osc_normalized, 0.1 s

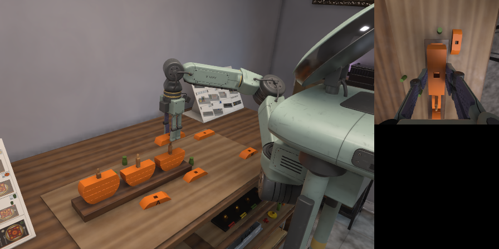R 658 45 190, 0 0 -100, -100 3 0, 37. Base. Camera -35 686 654, 63 -66 -41, -71 -71 6

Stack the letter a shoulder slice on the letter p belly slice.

[-0.001, -0.006, -0.026, 0.016, -0.001, 0.000, 0.53, 0.000, 0.000, 0.000]
